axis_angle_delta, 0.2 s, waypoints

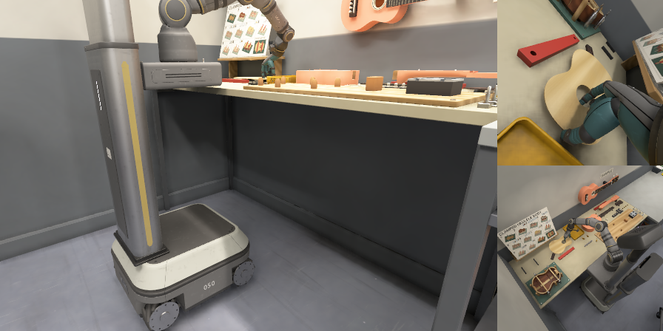R 563 87 820, 0 -6 -100, 0 100 -6, 33, tips 13 7 104, 13 70 105, 6 37 57. Base. Camera -428 -1002 877, 59 74 -32, 78 -62 -1

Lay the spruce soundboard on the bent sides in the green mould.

position: 0.0 0.0 0.1; gripper: 1.9; thumb: 0.0 0.6 0.0; index: 0.0 -0.5 0.0; middle: 0.0 0.0 0.0
base: 0.0 0.0 0.0
